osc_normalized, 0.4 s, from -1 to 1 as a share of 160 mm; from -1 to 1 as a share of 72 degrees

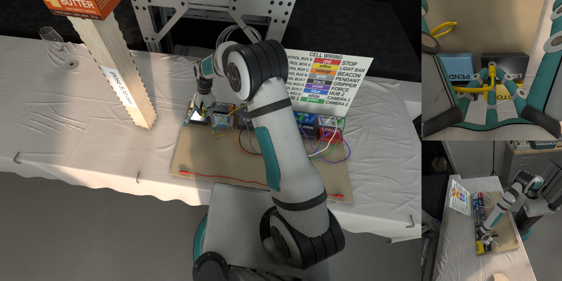R 556 328 88, -13 3 -99, 80 59 -9, 83, tips 0 -118 127, 112 -37 129, 9 9 148, -10 13 147, -10 -6 148. Base. Camera 6 200 869, 46 8 -88, 17 -99 0

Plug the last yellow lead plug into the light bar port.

[0.009, 0.000, -0.044, 0.000, 0.000, 0.000, 0.14, 0.000, 0.000, 0.000, 0.000, 0.000, 0.000, 0.000, 0.000, 0.000, 0.000, 0.000, 0.000, 0.000, 0.000, 0.000, 0.000, 0.000, 0.000]
